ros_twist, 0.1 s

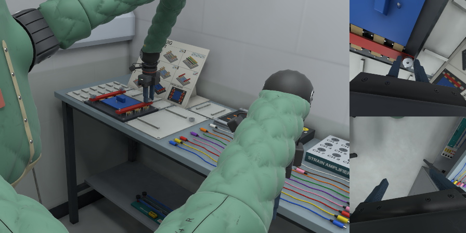R 721 -6 1072, 0 0 -100, 0 100 0, 110. L 237 948 872, 0 0 -100, 38 92 0, 33. Base. Camera 636 -672 1500, -15 91 -39, 98 19 5

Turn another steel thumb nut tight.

right_twist: {linear: {x: -0.004, y: -0.001, z: 0.003}, angular: {x: 0.00, y: 0.00, z: 0.00}}
right_gripper: {position: 0.110}
left_twist: {linear: {x: -0.007, y: -0.002, z: -0.002}, angular: {x: -0.01, y: 0.02, z: 1.98}}
left_gripper: {position: 0.033}
cmd_vel: {linear: {x: 0.000, y: 0.000}, angular: {z: 0.00}}
